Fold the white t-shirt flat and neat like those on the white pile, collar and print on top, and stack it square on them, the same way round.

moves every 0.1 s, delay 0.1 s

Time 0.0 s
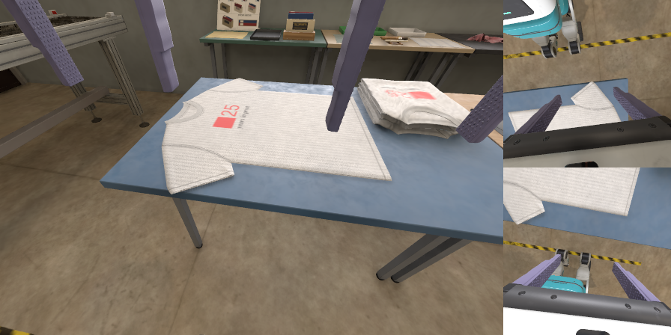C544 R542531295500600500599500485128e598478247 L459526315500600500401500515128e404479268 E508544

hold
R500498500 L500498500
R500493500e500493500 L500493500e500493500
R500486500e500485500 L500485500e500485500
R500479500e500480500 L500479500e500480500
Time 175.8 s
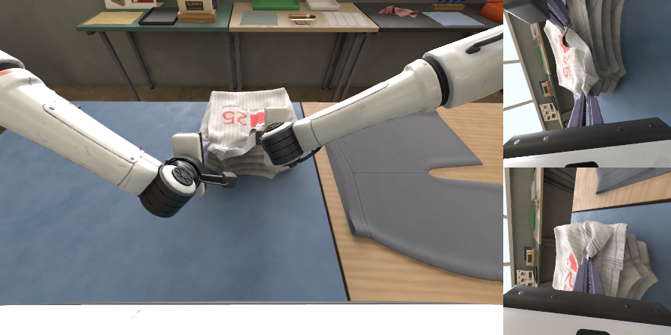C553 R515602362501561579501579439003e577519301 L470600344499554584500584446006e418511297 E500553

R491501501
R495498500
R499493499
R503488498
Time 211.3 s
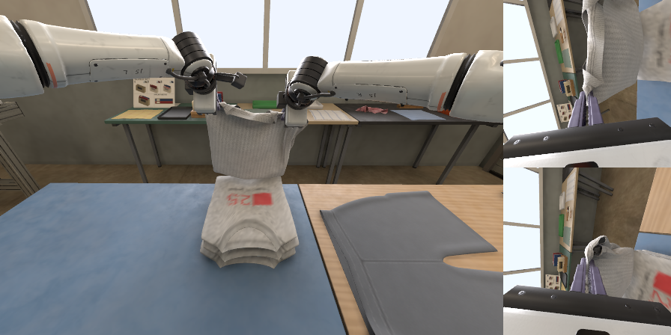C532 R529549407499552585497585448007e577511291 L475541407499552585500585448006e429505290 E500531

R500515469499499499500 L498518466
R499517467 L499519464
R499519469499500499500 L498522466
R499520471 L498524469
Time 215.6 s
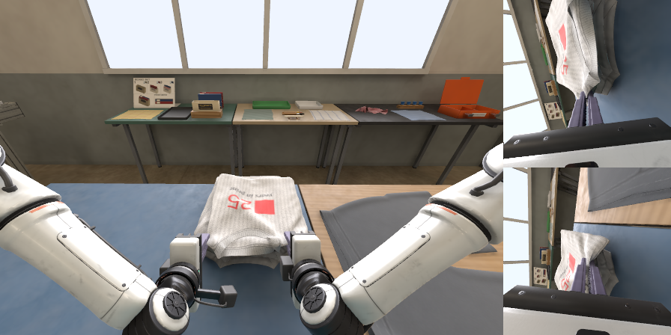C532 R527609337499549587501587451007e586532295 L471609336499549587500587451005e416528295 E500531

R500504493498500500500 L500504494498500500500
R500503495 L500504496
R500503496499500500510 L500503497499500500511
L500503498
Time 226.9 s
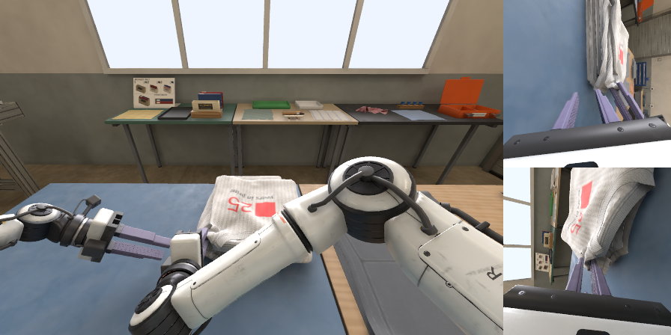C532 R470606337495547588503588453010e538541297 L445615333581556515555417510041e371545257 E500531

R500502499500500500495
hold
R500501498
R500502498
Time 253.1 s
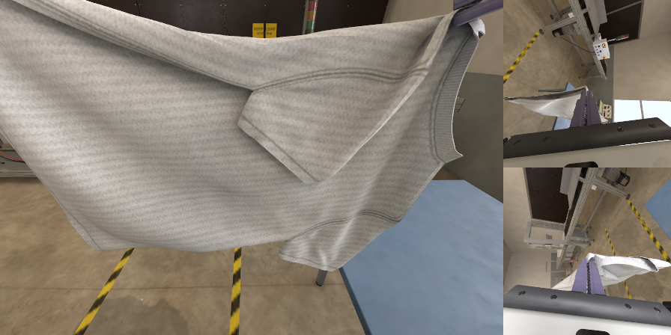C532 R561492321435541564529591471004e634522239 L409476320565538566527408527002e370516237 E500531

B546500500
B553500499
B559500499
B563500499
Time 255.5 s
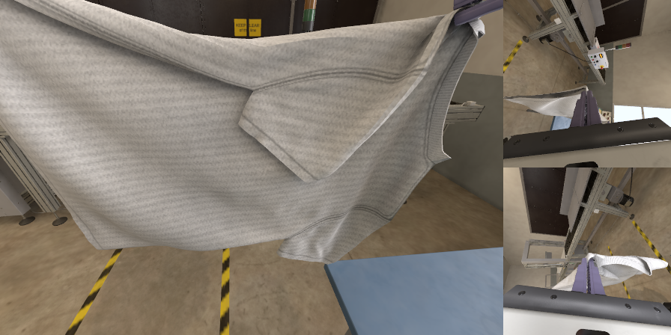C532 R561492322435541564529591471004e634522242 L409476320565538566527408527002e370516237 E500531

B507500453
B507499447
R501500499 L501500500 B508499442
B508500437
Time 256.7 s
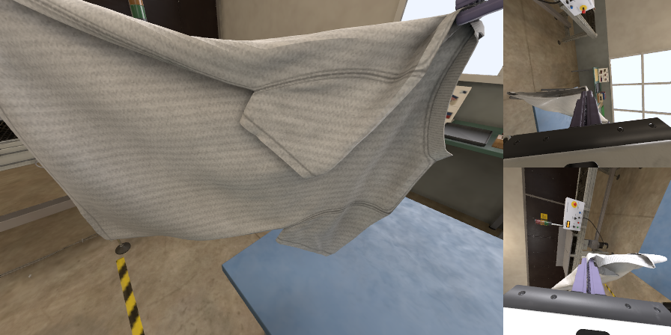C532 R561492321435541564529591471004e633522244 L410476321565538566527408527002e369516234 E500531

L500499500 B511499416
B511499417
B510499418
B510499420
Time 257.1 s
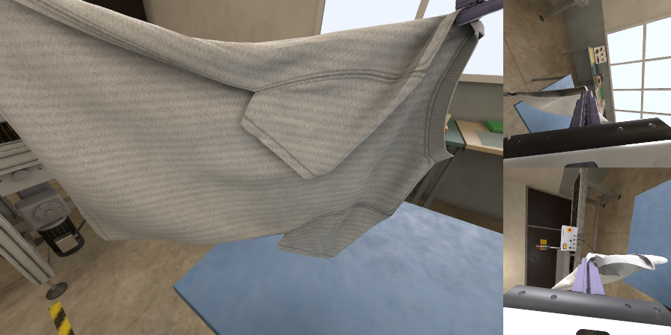C532 R561492321435541564529591471004e633522244 L410476321565538566527408527002e369515234 E500531

B510499422
B510500424
B510500428
L499500499 B509500432
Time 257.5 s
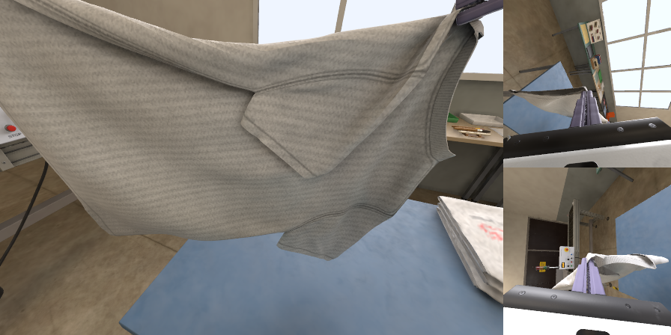C532 R561492321435541564529591471004e634522243 L410476321565538566527408527002e369515235 E500531

B508499437
B508499441
L500499499 B507500446
B506500452
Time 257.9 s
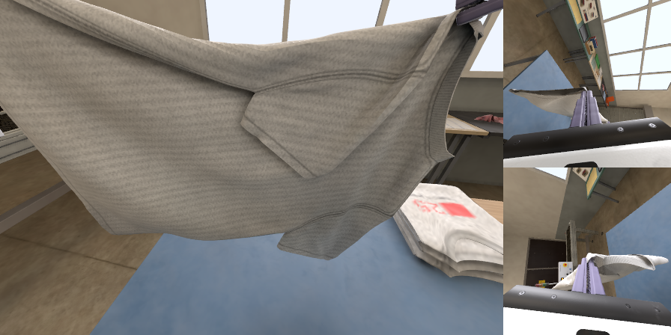C532 R561492321435541564529591471004e634522242 L410476321565538566527408527002e369516236 E500531

B506500458
B505500464
R500500501 L499500500 B504500471
B503500478
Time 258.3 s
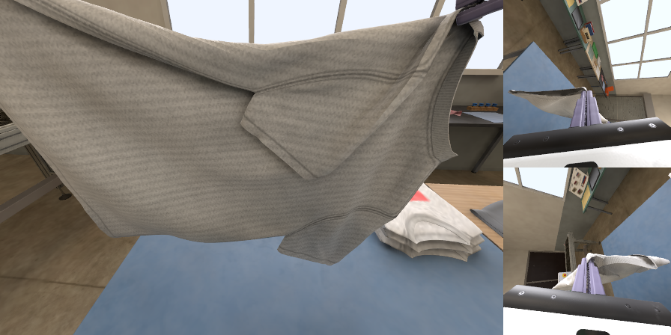C532 R561492321435541564529591471004e634522241 L409476321565538566527408527002e370515237 E500531

R499499500 B502500485
L499500499 B501500492
R499500500
hold
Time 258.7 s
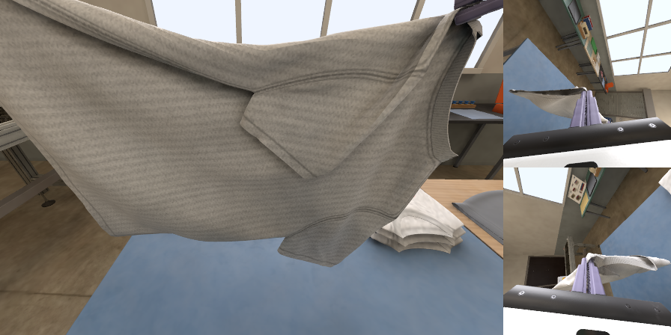C532 R561492322435541564529591471004e634522240 L409476320565538566527408527002e370516239 E500531

hold
hold
hold
hold
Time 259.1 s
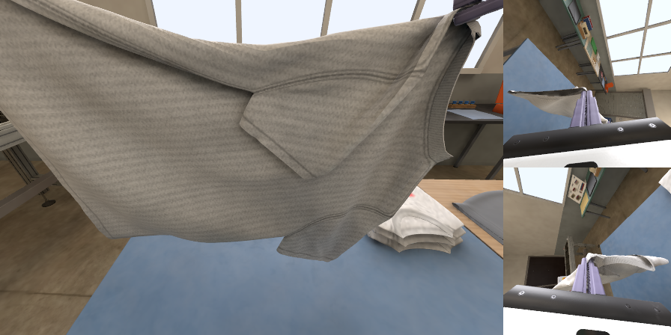C532 R561492322435541564529591471004e634522240 L409476320565538566527408527002e370516239 E500531

hold
hold
hold
hold
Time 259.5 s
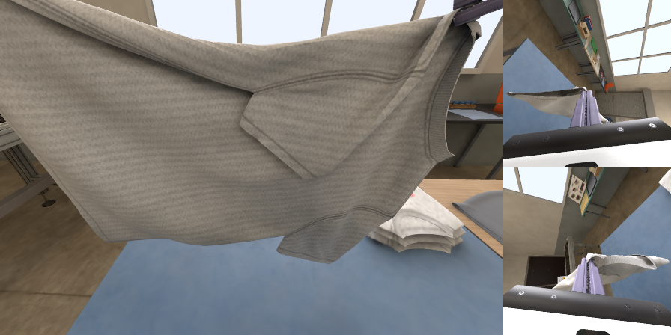C532 R561492322435541564529591471004e634522240 L409476320565538566527408527002e370516239 E500531

hold
hold
hold
hold
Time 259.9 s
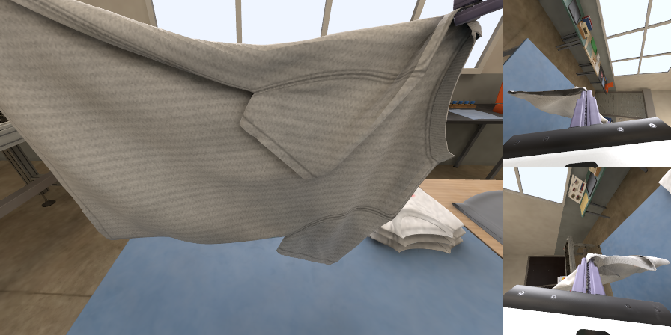C532 R561492322435541564529591471004e634522240 L409476320565538566527408527002e370516239 E500531

hold
hold
hold
hold
hold
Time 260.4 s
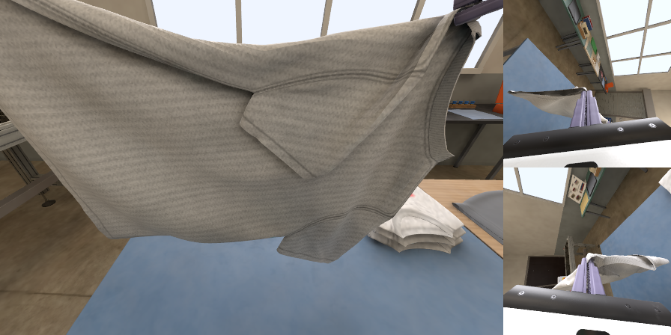C532 R561492322435541564529591471004e634522240 L409476320565538566527408527002e370516239 E500531

hold
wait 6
E500510
E500534
E500562
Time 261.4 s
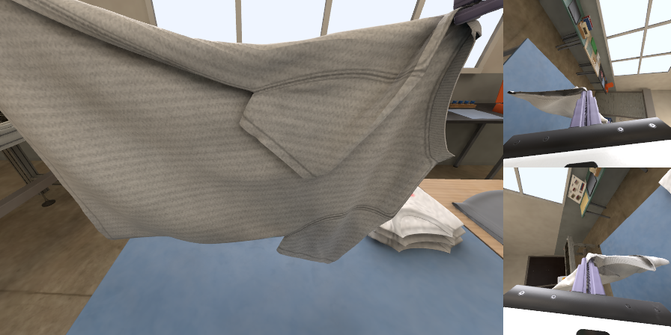C532 R561492322435541564529591471004e634522240 L409476320565538566527408527002e370516239 E500532

E500578
E500572
E500547
hold
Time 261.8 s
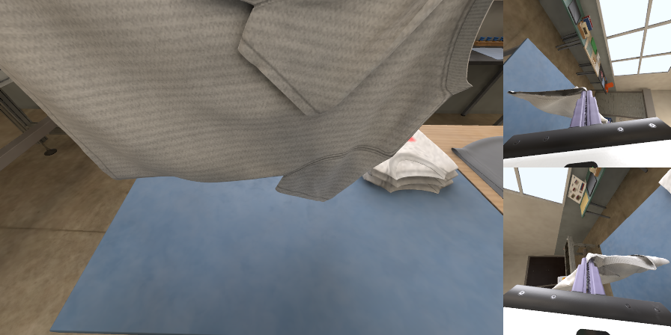C548 R561486324435541564529591471004e634516243 L409470323565538566527408527002e370510241 E500548

hold
hold
hold
hold
hold
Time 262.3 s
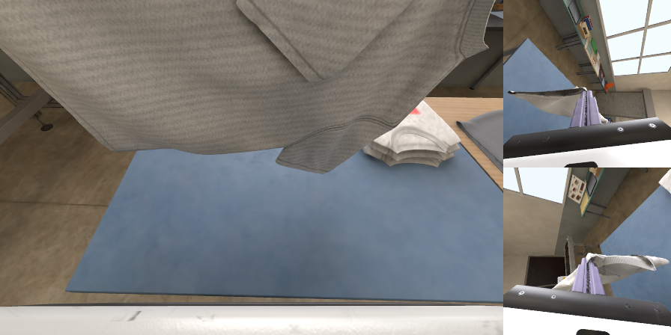C553 R561484325435541564529591471004e634514244 L409469324565538566527408527002e370508242 E500553

R500500502 L500500501
R500500504 L500500502
R500500507500501500500 L500500504500499500500
R500500510 L500500506500498499500
R501500513501502501500 L500500508501498499500
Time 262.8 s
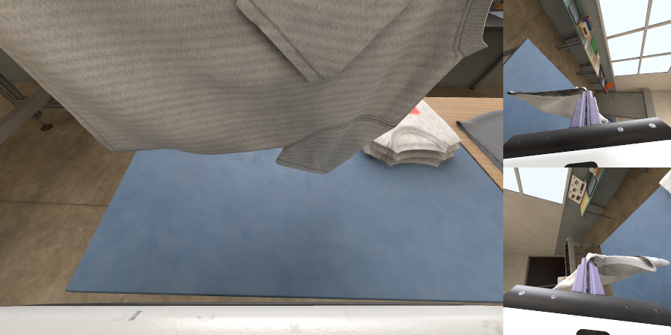C553 R561484327436541565529591471004e634514245 L409469325564538566527408527002e370508243 E500553

R501500516501502501500 L499500510501498500500
R500500519501502501500 L499500513501498500500
R500500521501502501500 L500500515501497499500
R501501524501503501500 L499500516501496499500
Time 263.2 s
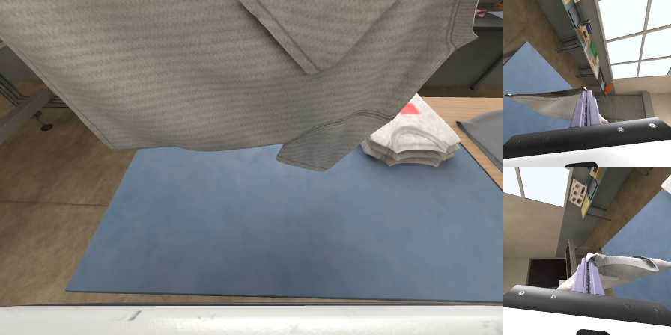C553 R561484334437539567527592471004e633513247 L409469329563537568525407527002e370508244 E500553

R501500525501503501500 L499499516501496499500
R500500526501503501500 L499499519502497499500
R500501528501503501500 L499500520502496499500
R500500530502504501500e494494510 L499500522501496499500
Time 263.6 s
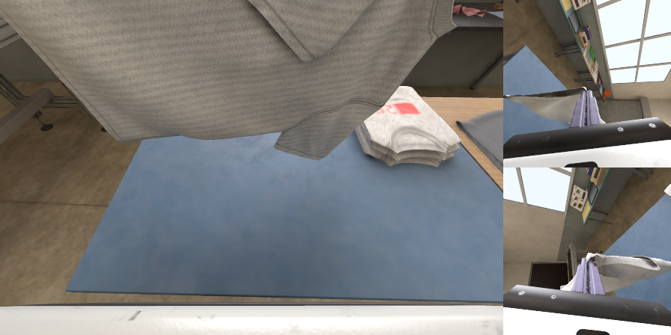C553 R561484345439538569525593471004e631511252 L409469337560535572523406527002e371507246 E500553

R501500530502504501500e493493510 L499500522501496499500
R501500530502504501500 L498500524502495499500
R501502531501504501500 L498500525502495499500e504495505
R500501531502504501500 L498499525502495499500
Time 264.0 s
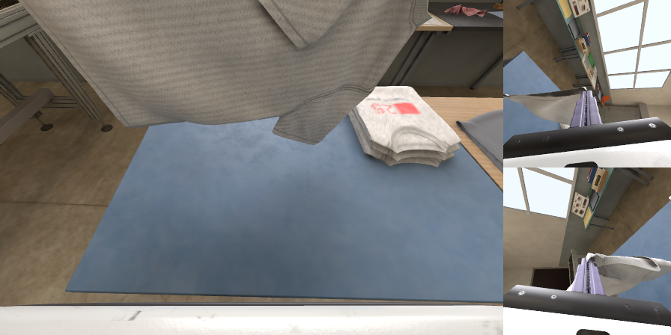C553 R561485358442536573522593472004e628509258 L409469347556533576520406527002e373506249 E500553

R500501531502504501500 L499499525502495499500
R500501531502504501500 L498501528502494499500
R499501531502504501500 L497501530502494499500
R498502531502504501500 L497501530502494499500
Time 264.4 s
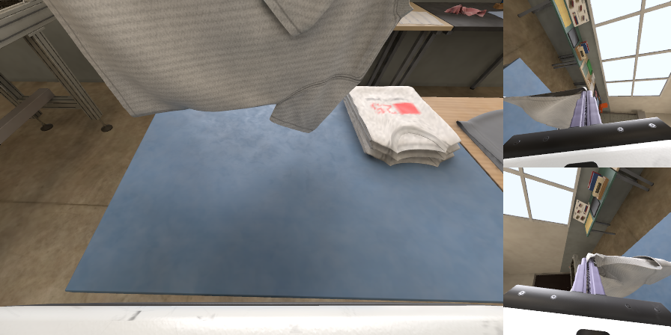C553 R561485372445533577520594473004e623507265 L408469359550530581516405526001e375503253 E500553

R498502530502504501500 L497501529502494499500
R498502528502504501500 L497502529502494499500e507495510
R497503527501504501500 L497502528503495499500e507495510
R497503525501503501500 L497502526503495499500
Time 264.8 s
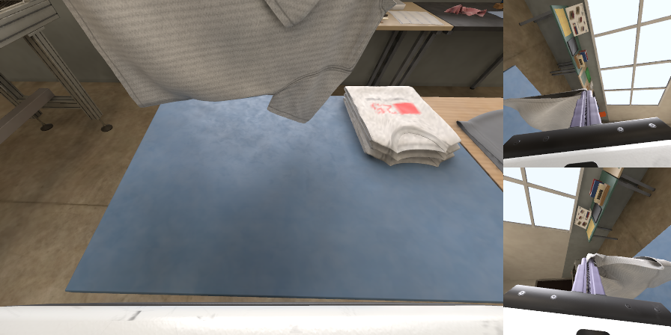C553 R560486385449531580517595474004e618506272 L407470372544528585513404525001e378502258 E500553

R498504523501503501500 L497504524502495499500
R498503521502503501500e490496509 L498503522501496500500
R499504518501503500500e490497508 L498504519501496500500
R499505515e491500509 L498505516502496499500
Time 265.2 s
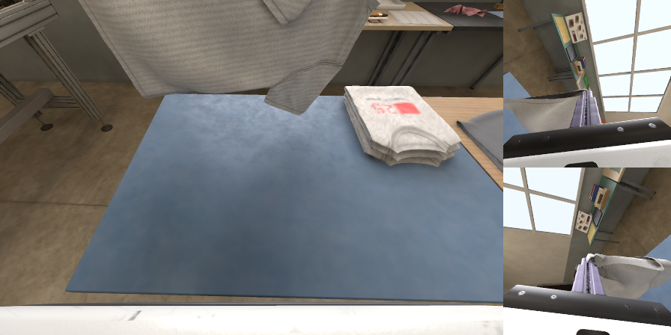C553 R559488395452529582515596474004e612505277 L406471382539525589510403523001e382501264 E500553

R499509514 L497508513
R499511512501501500500 L498510511501498500500
R499512509 L500511509501498500500
R500511507500501500500 L500510507
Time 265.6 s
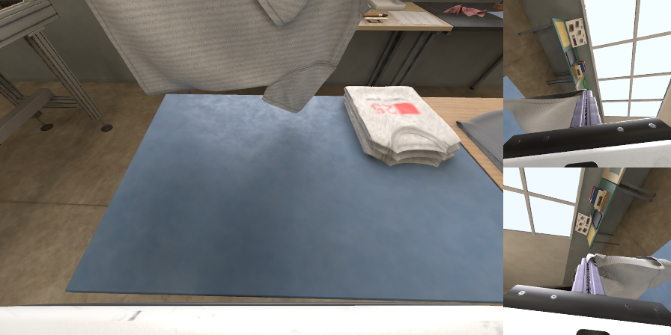C553 R559492401453529583514596475004e609507281 L406475389535524591509403522001e383502266 E500553

R500508506500501500500 L499508505501499500500
R500506504500501500500 L499506504
R501504502 L499503502
hold
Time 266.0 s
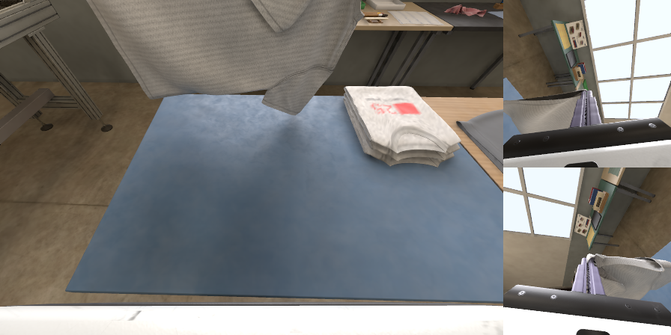C553 R558496404454529584514596474004e608508282 L406479391534523591508403521001e382504266 E500553

R501500500 L500500500
hold
hold
hold
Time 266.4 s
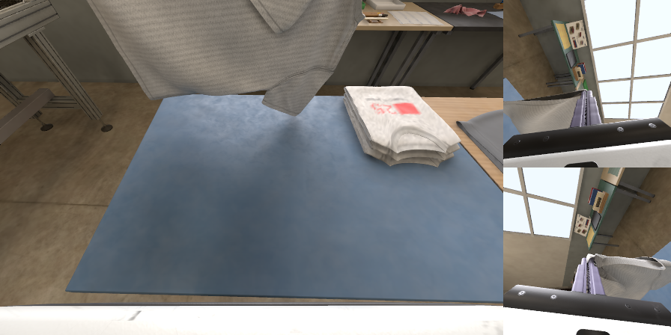C553 R558496404454529584514596474004e608508282 L405479392534523591508403521001e382504267 E500553

hold
R500504497 L500503497
R500508494 L500507494
R501511492499499499500 L500510492499501500500
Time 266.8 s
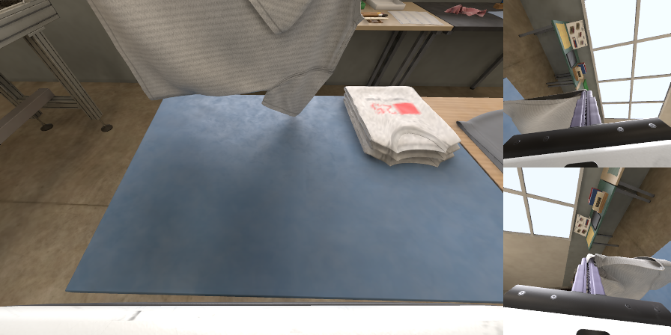C553 R558498403454529584514596474004e609509282 L406480391534523591508403521001e381504266 E500553

R501512491 L501512491499502500500
R501515490499499500500 L501514490499502500500
R501516489499499500500 L501515489499502501500
R501516487499498499500 L501516487499502501500
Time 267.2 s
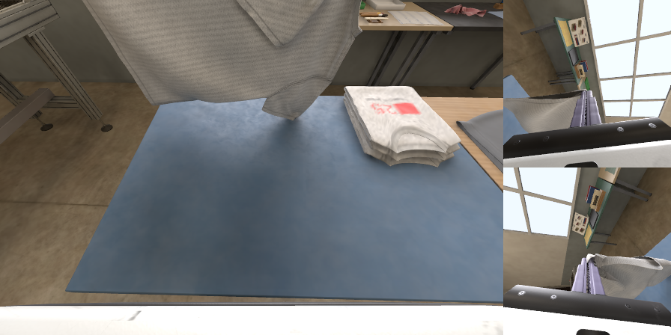C553 R559504399453531583515595473004e614511279 L406486387536524590509403522001e378508262 E500553

R502518486498498499500 L501517486498503501500
R502519486498498499500 L501518486498503500500e491508487
R501519485499497499500 L502518485498503500500e491508486
R501520483499497499500 L502519483497503500500e492508488
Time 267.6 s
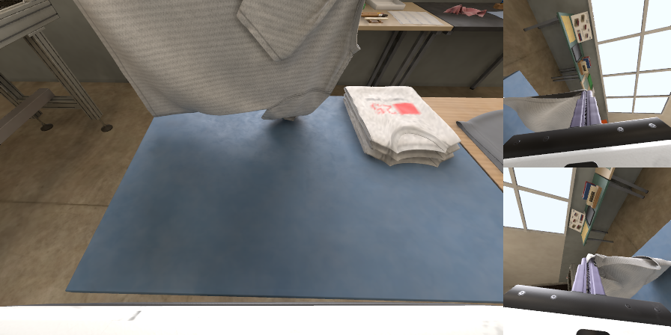C553 R559511393451533581517594472004e619514274 L406493381539526588511404524001e373512257 E500553

R502520482498497499500 L501520482497504500500
R502520482498496499500 L501520482497504500500
R501520482499496499500 L501521482496504500500
R502520482499496499500 L502520481496504500500
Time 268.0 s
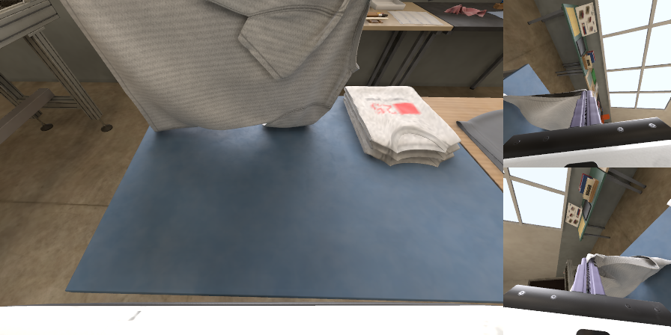C553 R560520386448535578520594471004e624519269 L407502373544531585512405528001e370517251 E500553

R502521481498496499500 L502521481496503499500
R502521481498496499500e509506487 L502522481496503499500
R501521481498497499500 L502521481496504500500
R501520482498497499500 L501520481496504500500
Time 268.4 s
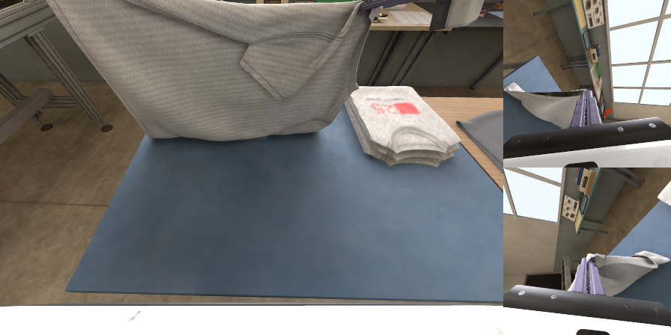C553 R561529378444538574523593470004e629523263 L408511365548535581513406533001e367522245 E500553

R502521482498497499500 L501520482496504499500
R502520482498497498500 L502520482496504499500
R502520482498497498500 L502520482496503500500
R501519483498497499500 L501519483496503500500
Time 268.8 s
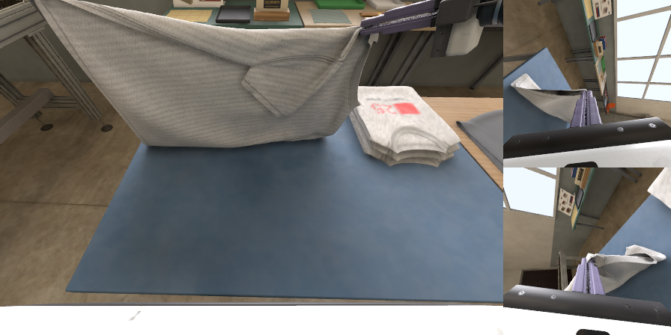C553 R561538370442541571526591469003e632526257 L408520357553539576514408538001e365527240 E500553

R501518484498497499500 L501518484496503499500
R502517484498497498500 L501518484496503499500
R502516485499497498500 L501516485496503500500
R501515486499497499500 L501514486496502500500
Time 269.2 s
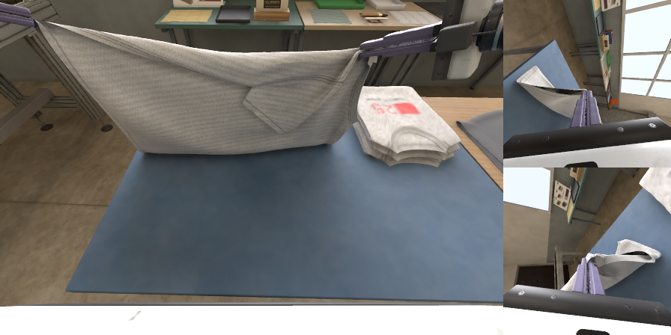C553 R562546362440544567529590468003e635529251 L409528350556542571515410542001e364531235 E500553

R501514487498498499500 L501514487497502499500
R501513488 L501513488497502499500
R501512489499498499500 L501512489497502500500
R501510491499498499500 L501510490497502500500
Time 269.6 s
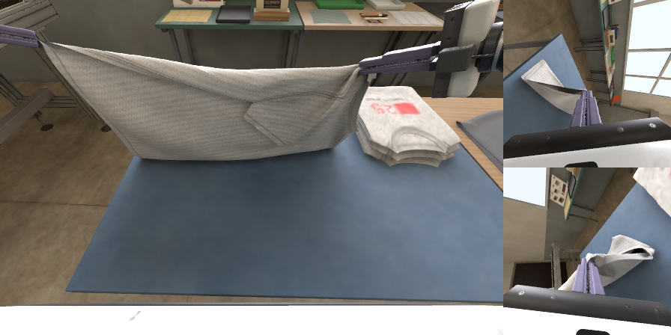C553 R562552357439545565531589467003e636531247 L409534345558545567515412546001e364534231 E500553

R501508493499499499500 L501508492
R500505495 L500504496
L500501499499500500500
L500500500
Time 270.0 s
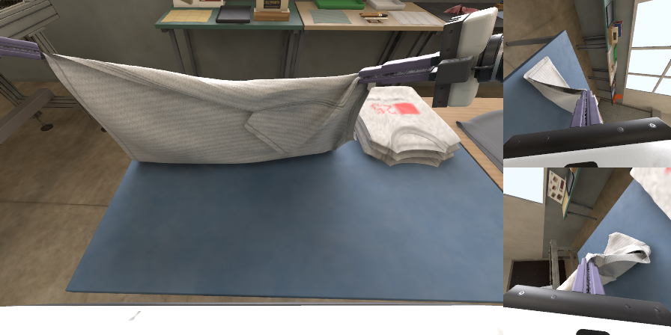C553 R562555354438547563533588467003e637532245 L410537342559547566516413547001e363535229 E500553

hold
hold
hold
R501499501
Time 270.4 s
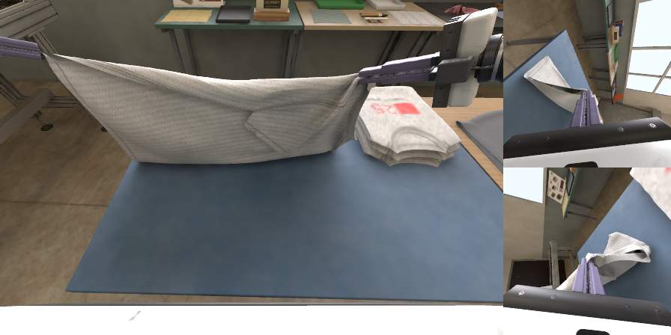C553 R562555354438547563533588467003e637532245 L410537342559547565515414548001e363535229 E500553

hold
hold
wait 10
R500503497499499500500 L500503497499501500500
R501507493 L500507493
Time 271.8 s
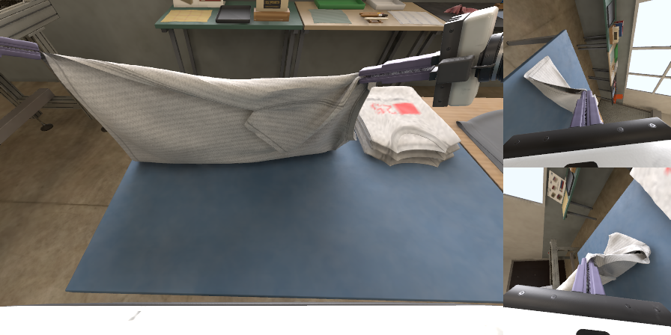C553 R563555355438547563533588467003e637532245 L410537342559547565516414548001e363535229 E500553

R501509490499499499500 L500509491498501500500
R501510489 L501510490498501500500
R501512488499499499500 L501511489498501500500
R502513487499499499500 L501512487497501500500
